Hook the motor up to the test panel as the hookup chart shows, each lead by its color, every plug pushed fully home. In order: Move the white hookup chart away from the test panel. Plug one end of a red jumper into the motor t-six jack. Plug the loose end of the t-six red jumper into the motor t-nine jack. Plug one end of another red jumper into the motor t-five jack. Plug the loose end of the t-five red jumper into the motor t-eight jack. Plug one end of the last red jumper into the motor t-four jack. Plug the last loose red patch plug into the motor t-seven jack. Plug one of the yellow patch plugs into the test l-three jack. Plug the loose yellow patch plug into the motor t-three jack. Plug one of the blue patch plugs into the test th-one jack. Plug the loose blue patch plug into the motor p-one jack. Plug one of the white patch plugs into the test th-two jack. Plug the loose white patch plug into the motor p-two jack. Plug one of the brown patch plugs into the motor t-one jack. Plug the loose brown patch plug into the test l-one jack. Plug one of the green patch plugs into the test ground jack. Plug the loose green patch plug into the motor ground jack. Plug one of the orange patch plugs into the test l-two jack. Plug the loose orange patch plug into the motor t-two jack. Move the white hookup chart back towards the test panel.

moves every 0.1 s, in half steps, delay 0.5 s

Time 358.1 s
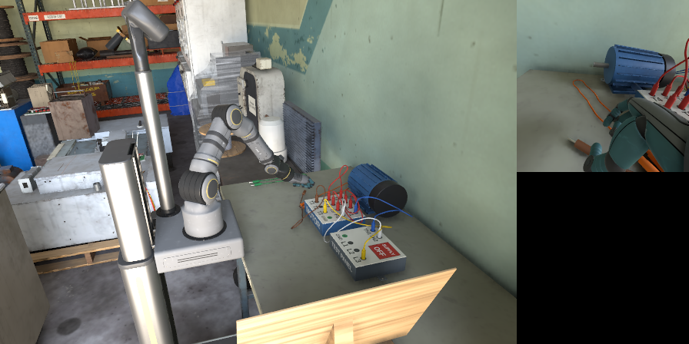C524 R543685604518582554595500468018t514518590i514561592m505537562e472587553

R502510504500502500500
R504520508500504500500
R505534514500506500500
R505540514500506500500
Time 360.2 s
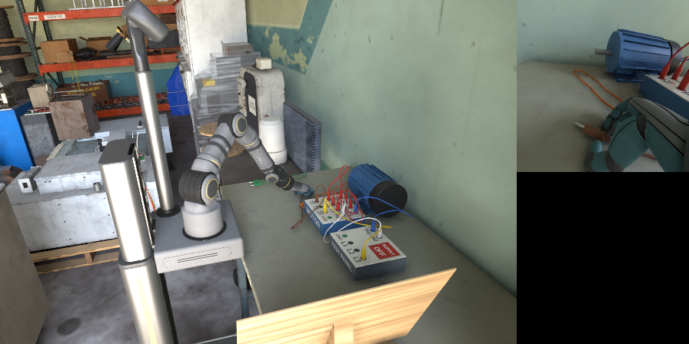C524 R544695607521582554593500464012t515522590i514556591m505537562e475595558

Ri501496500
Rt500504500i501496500
Rt499499500i500499500
Rt500502499i500498498
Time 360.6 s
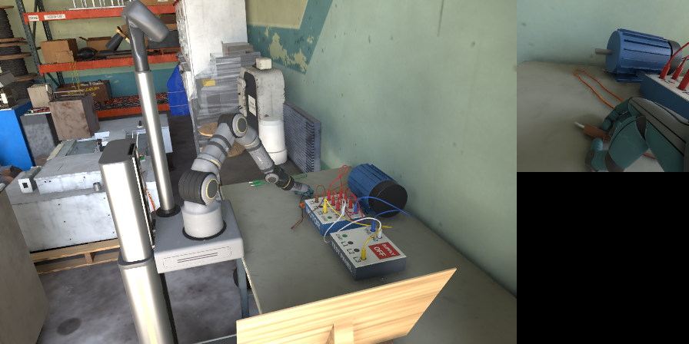C524 R544695607521582554593500464007t515524590i515551591m505537562e475595558

Rt500506497i501495496m500500497
Rt500509497i501493496
Rt500508497
Rt500508497i501492497m500500497
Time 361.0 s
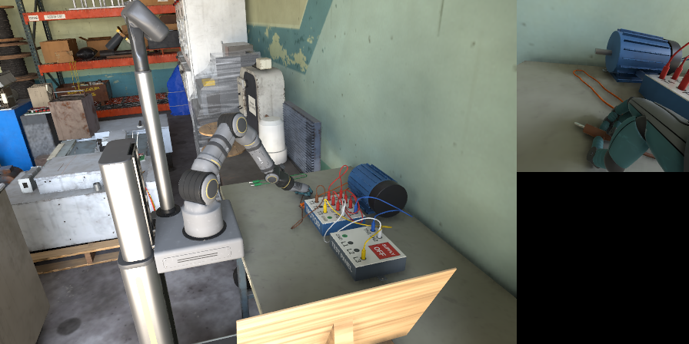C524 R544695607521582554593500464004t515526590i516548592m505537562e475595558

Rt500508497
Rm500500497
hold
Rm500500498
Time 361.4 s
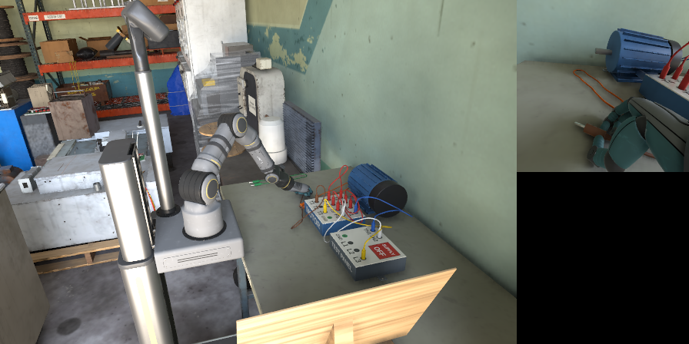C524 R544695607521582554593500464002t515527589i516547590m505537559e475595558

Rt501511495i502490494m500500498
R500494498t502518490i504484489
R500482498t502521487i504481486m500501498
R496464496500496500500t502522486i504480485
R490446495500490500500t502519489i504483488m500501498
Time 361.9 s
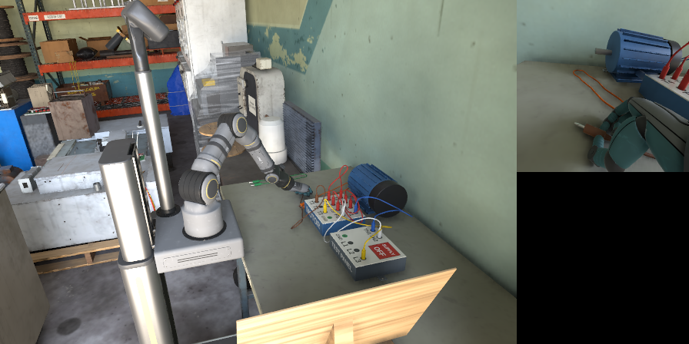C524 R544695607521582554593500464002t515527590i516547591m505537556e475595558

R473438489498476500500t502515492i503486491m500501498
R455438483498462500500t501510495i502490494
R431446476496442502500
R410452471494428500500t501512494i502489493m500499500
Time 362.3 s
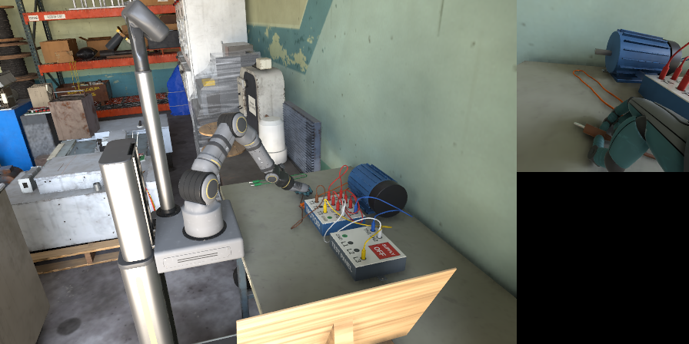C524 R543693607521582553593500464002t515528590i516547591m505538553e474594557

R398454466492416500500t502514493i503487492m500499501
R396454460490412499500t502516491i503485490
R411452447488412499500t503519489i503483488
R428452436488416497500t503521487i504481486
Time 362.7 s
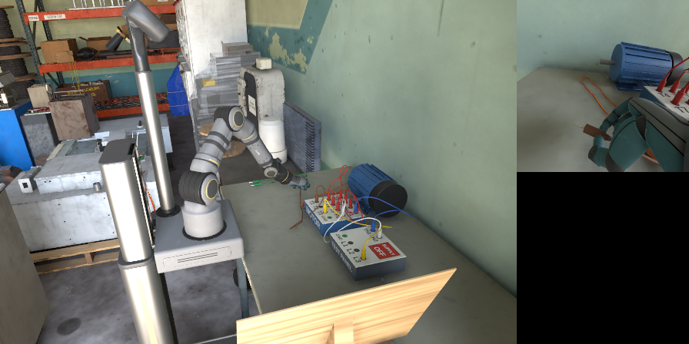C524 R538684605512583555598499479002t515528590i516547592m505539552e473584549

R454456432488428495500t504522486i505480484
R474464435490442495500
R489470441490456495500
R497474446492462494500e515502405
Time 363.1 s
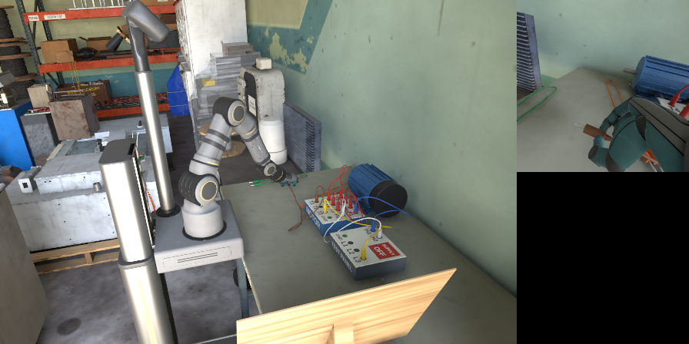C524 R522678600489585551598499522002t515528590i516547592m505538552e475575533

R501472450494466494500e511504409
R507466442493464490500e488496435
R509454417489450485500e444476473
R510444385483436479500e416466503
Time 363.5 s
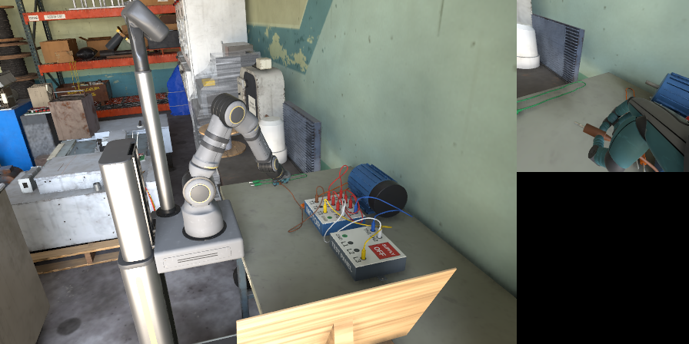C524 R515672590476588540585499553001t515528590i515547592m505538553e477571516

R512442361477426475500
R521444347476424469500
R541452343478426463500
R563464346482428457500
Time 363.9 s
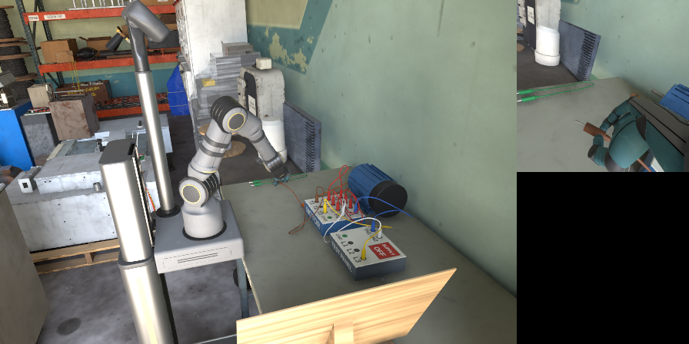C524 R516667582474591533573496568001t516528590i516547592m505538553e475570505

R584476349483432451500
R600486352487438447500
R608494352493444440500e541520438
R612496353496452436500e540524430
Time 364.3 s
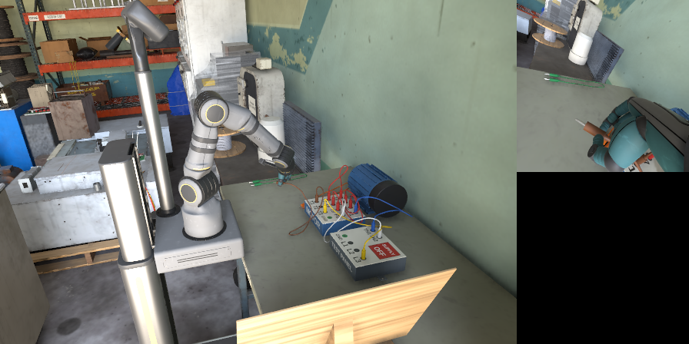C524 R519659561480597514542496590001t516528590i516546592m505538553e463566507

R612498351502458432500
R612498351504464428500t501519488i504482486
R610500352508472423500t501517490i504483488
R608504356512478423500t501516491i503485489e526556398
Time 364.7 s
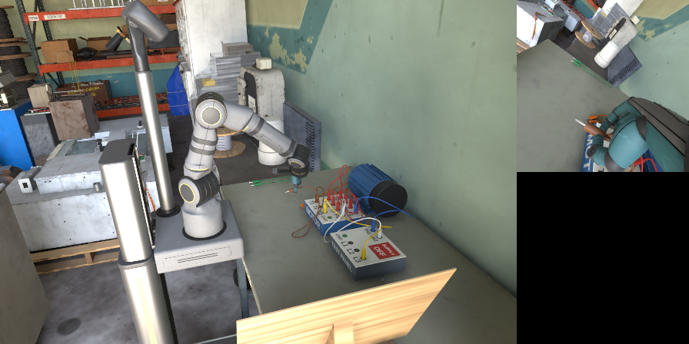C524 R533656538504600504509496599001t516528590i516546592m505538553e467567501

R601512368512484427500t502517490i504483488e526568394
R592522387512490435500t502519488i504482486
R573536418509494451500t503521486i505480484
R557550447508498465500
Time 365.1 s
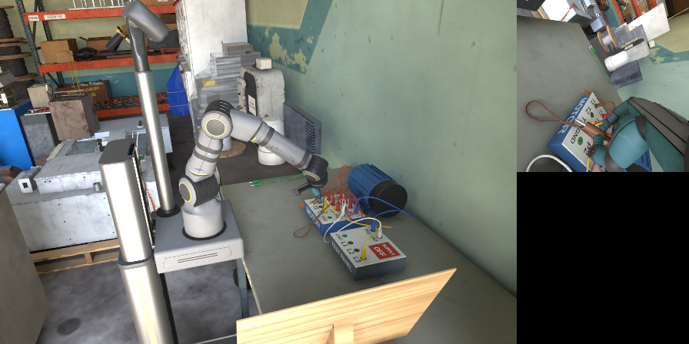C524 R551655516538592510487495599001t516528590i516547592m505538553e473572489

R539560474
R524562491501500490500t502520488i505481486
R512552499t501517490i504483488
R506538500t501513493i503487491m500501499
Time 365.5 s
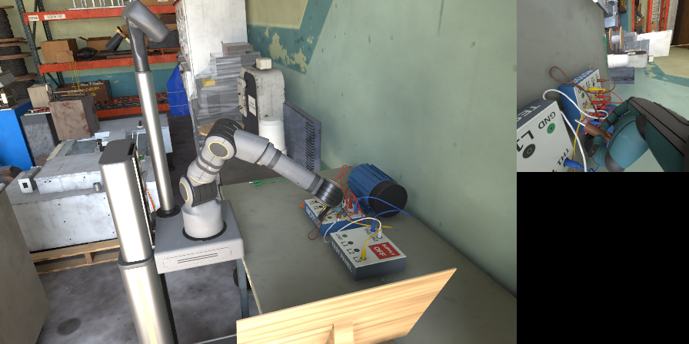C524 R564656500563575519478494597001t515528590i516546592m505538553e476580477

R502522500t500510495i502490494
Rt501510495
hold
hold
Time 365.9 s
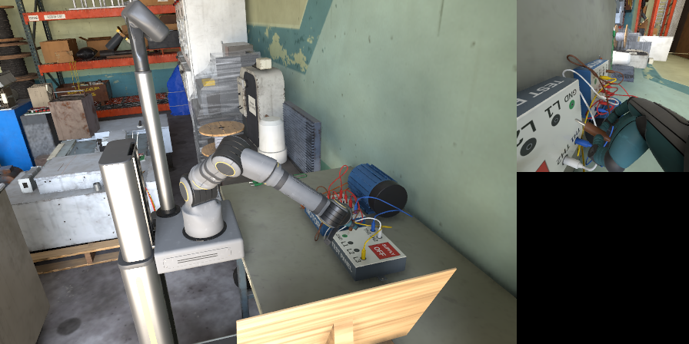C524 R571666495571567521476495597001t515528590i516546592m505538553e481591468

hold
hold
hold
R500500502
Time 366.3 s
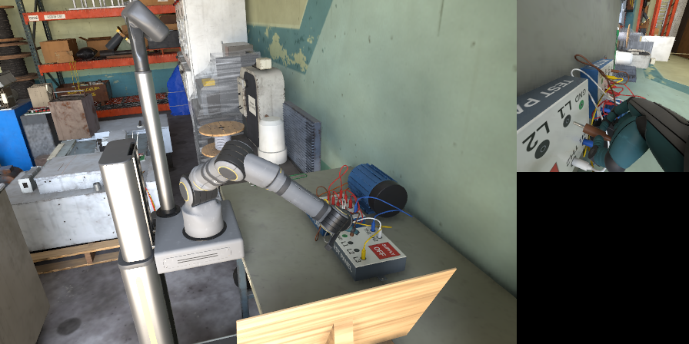C524 R571668495571567521476495597002t515528590i517547592m505539552e482592468

Rm500499501
hold
R500500502
hold
hold
R502506502
R504510502
R504510502
R504508502
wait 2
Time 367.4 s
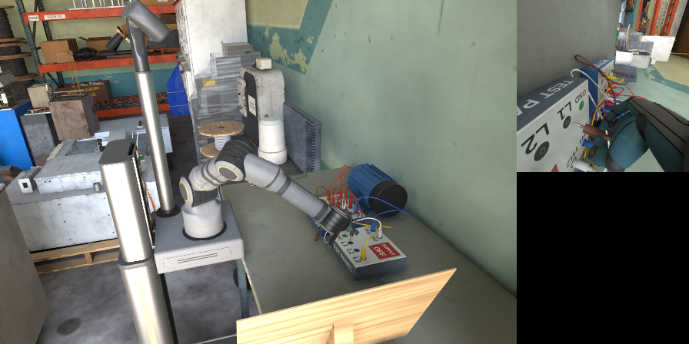C524 R571669496571567521476495597002t515528590i517547592m505538552e482592468

hold
hold
R500500500
R500502498
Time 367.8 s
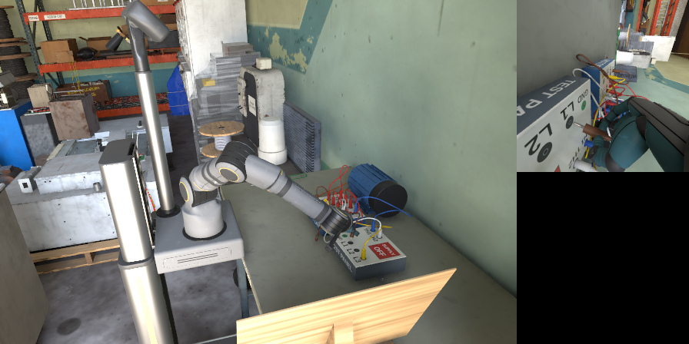C524 R572670496571567521476495597002t515528590i517547592m505538552e483593467

R500504498
R502506500
R502508500t503511494
R500508500
R496508498
R490508497
R486508495
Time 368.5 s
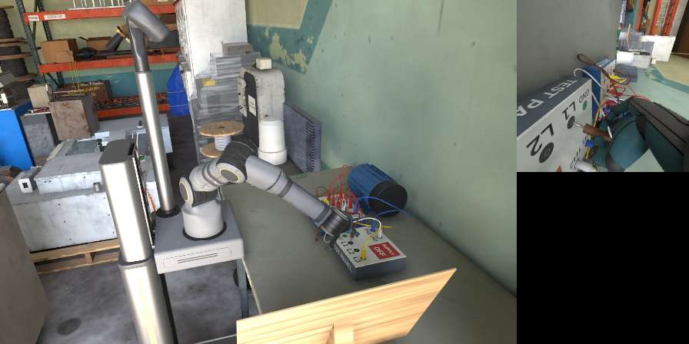C524 R572671496571567521476495597002t515528590i517547592m505538553e483593467

R486506493e489502489
R488506495t503513494i502488492
R494504496t503516492i502486490
Rt503518490i503484488
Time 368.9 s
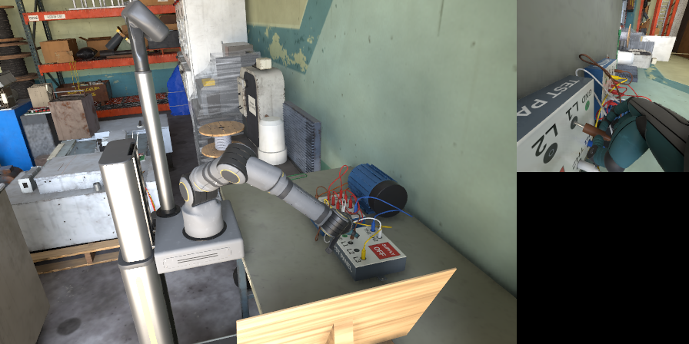C524 R572672496571567521476495597002t516528590i517547592m505538552e483594467

Rt503520488i504483487
Rt504522487i505481485
Rt504523486i505480484
hold
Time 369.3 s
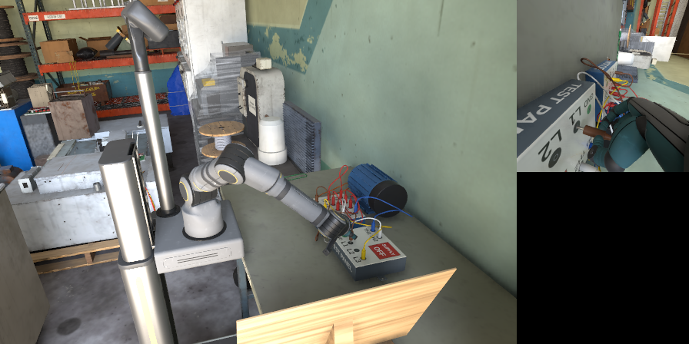C524 R570672495572567521476495597002t515527590i515547592m505538552e482594466

hold
R500504502
R500510500
R500516500
R500524500
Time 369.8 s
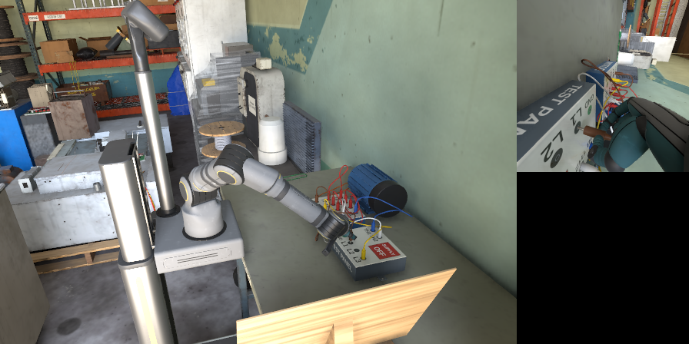C524 R569672495572567521476495597002t515528591i515547592m505538552e481594466

R502528500
R500530500
R502532498
R502534498
R502528498t504522486
R502528498
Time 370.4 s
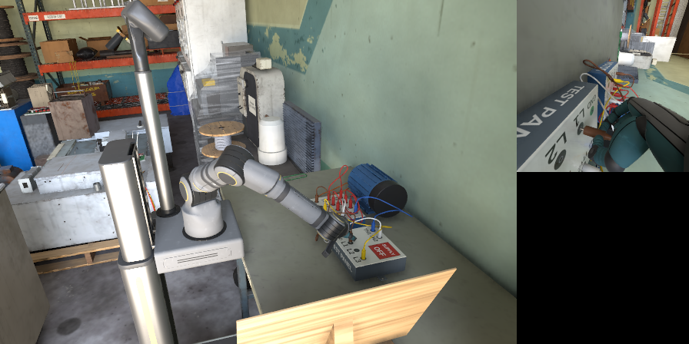C524 R569674495572567521476495597002t515528591i515547592m505538552e482595465

hold
R502514502
R502504504
hold
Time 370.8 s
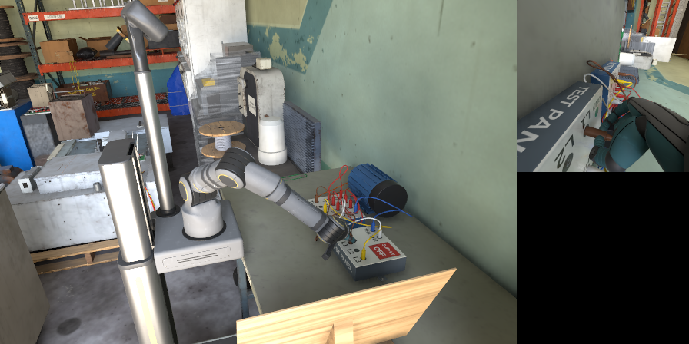C524 R569676495572566521476495597001t513528590i515547592m505538552e483596465

hold
hold
hold
R502502502t505516491i504483488
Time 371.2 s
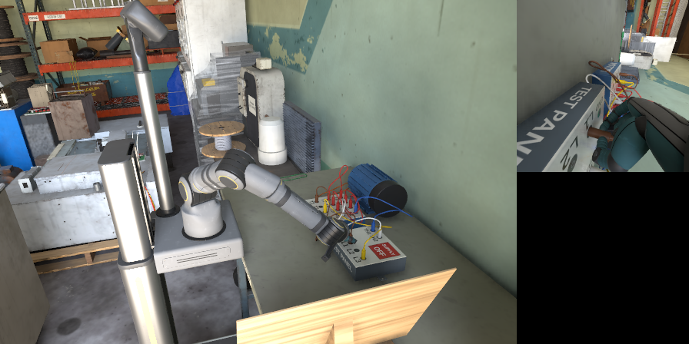C524 R569677494572567521476495597001t510529589i515548592m505538553e483597465

R502500502t502506498i502493497
Rt500499500i500501500
R502500502
Rt500498500i499502500
R502500502t500498500i499502500
R496496500t500494501i499507499m500500502
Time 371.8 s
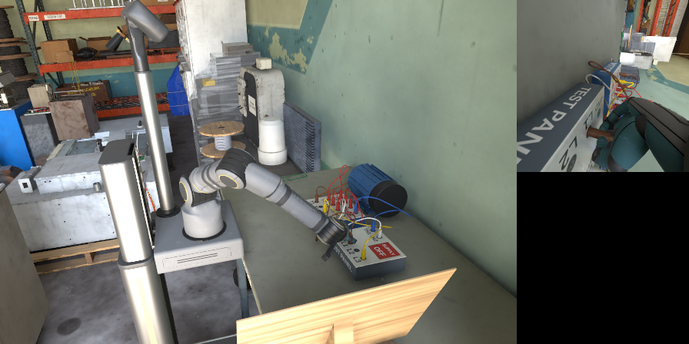C524 R569677494571567521476495597001t511529589i516548593m505538552e483596465

R490490499t501488501i498513499m500499505
R476474493t501483501i498516499m500498506
R465458492t501484505i498517502m500499506
R464442500500498502500t501485510i499517509m500500505
R469432514498498506500t501486513i500515512e465446526
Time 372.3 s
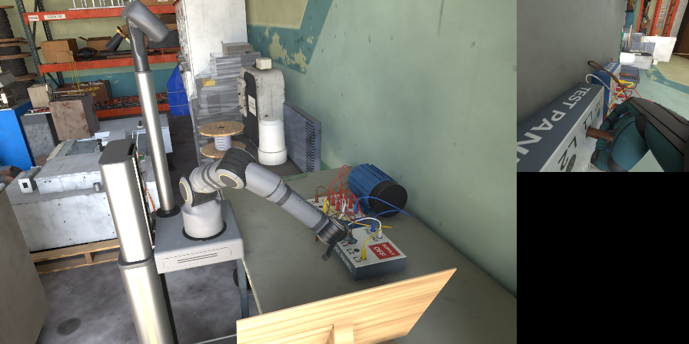C524 R569677495571567521476495597007t510525589i515551593m505538553e483596465

R487430549497496514500t501492509e484448543
R505430582495494522500m500500501e503452556
R521436621496492528500t500499500
R528442649496492532500m500500501
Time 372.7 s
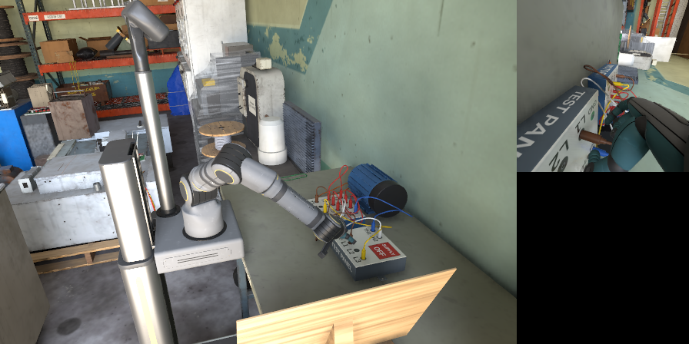C524 R565672494571567521476495597034t512507595i512571595m505536560e479591466

R526446669498492534500t500499500
R518452677500492534500
R506456680500492534500e540492574
R494460683502494532500e536498570
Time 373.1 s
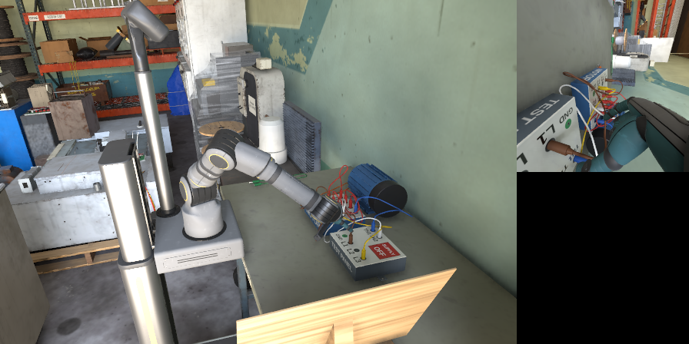C524 R564661503565573521474495597047t513499604i513581604m505536562e478583473

R482466681502494534500e532500570
R470472682502496534500e532502572
R458480679500496536500e528504579
R446486675500496536500e525504585
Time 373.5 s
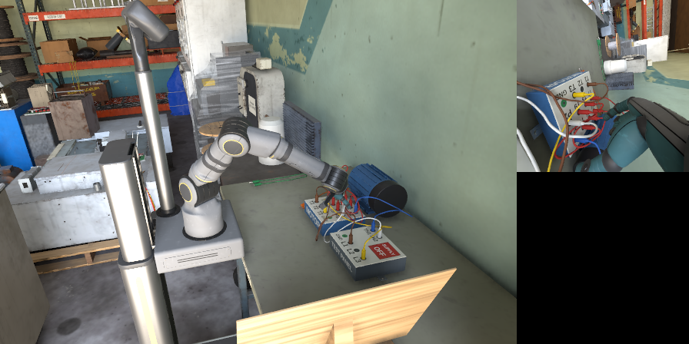C524 R567654529549584523472491595048t513498604i513581604m505536562e484580486

R436494672498494536500e521508585
R425500668496494536500
R415508663494494538500
R407516655490496539500
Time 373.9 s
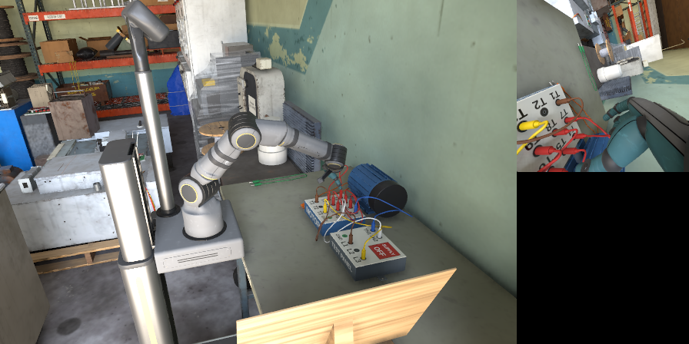C524 R563650556533591524471485595048t513498604i513581604m505536562e489581496

R398524650488496539500e505518594
R390530642486496537500e498520598
R381538635484496537500
R375544625482494535500
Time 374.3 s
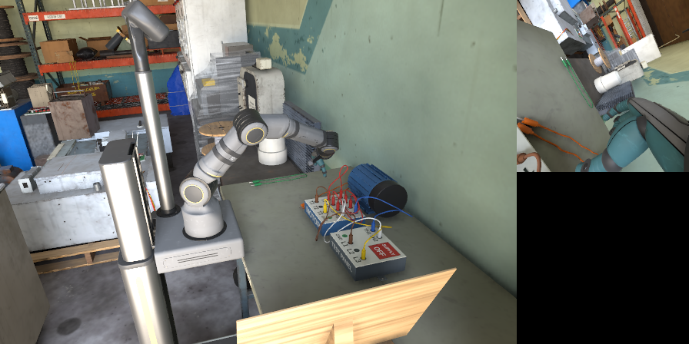C524 R552650582514596523472481594048t513498604i513581604m505536562e493582509

R368550616478494533500e485530595
R364558606476494531500e481532593
R361566594474496530500e473534594
R362574582472496528500e469540592
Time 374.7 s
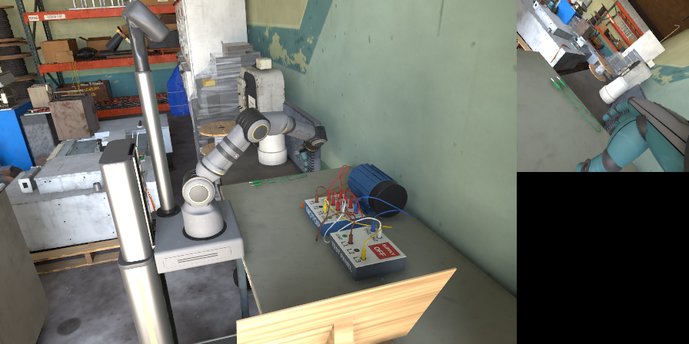C524 R536654604494598517473482595048t513498604i513581604m505536562e493585524

R375580565473498524500
R397582550477498519500
R428580532485498513500
R457572518
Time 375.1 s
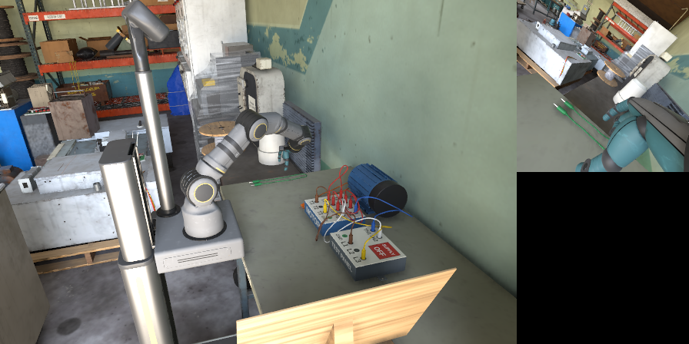C524 R515662621477597504473489596048t513498604i513581604m505536562e491590538

R478558507496500504500
R492542502
R498526500
hold
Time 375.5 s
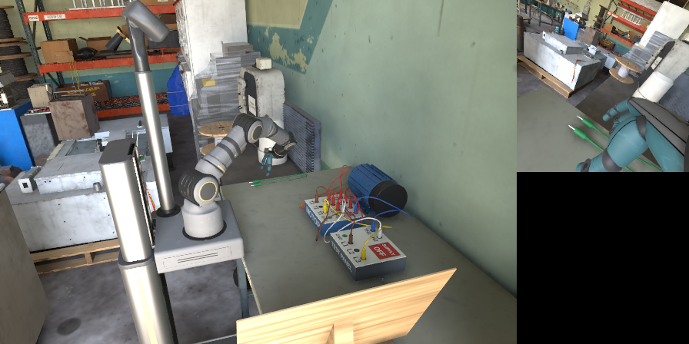C524 R499673629466594492473498596048t513498604i513581604m505536562e488595547

hold
hold
hold
hold
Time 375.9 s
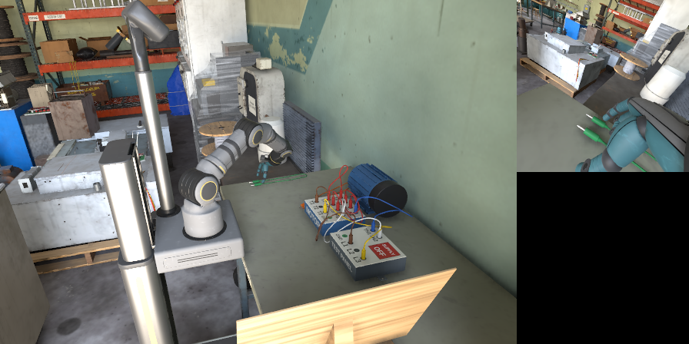C524 R495682631464593490472500596048t513498604i513581604m505536562e488601552

hold
R500496496
hold
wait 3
R502508498
